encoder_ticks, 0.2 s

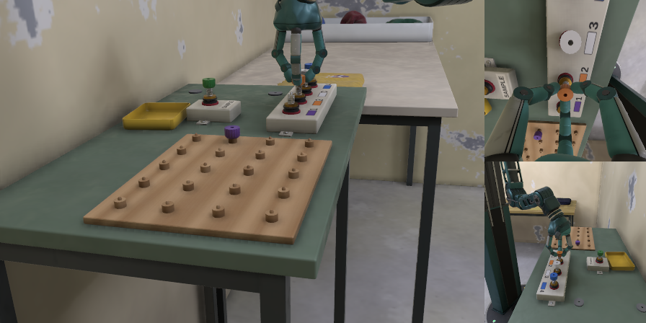R joints 26 5 101 14 -68 160, 445 -151 84, 0 0 -100, -99 11 0, 21, tips 0 -19 152, 17 10 152, -16 9 152. Torso joints 828. Base. Camera -71 785 292, 54 -77 -34, -82 -57 -4
2345,2110,3194,2202,1269,3867,21,0,-19,152,17,10,152,-16,9,152,828,0,0,2048

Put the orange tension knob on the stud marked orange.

2339,2109,3193,2180,1276,3902,20,0,-20,152,18,10,152,-17,9,152,828,0,0,2048
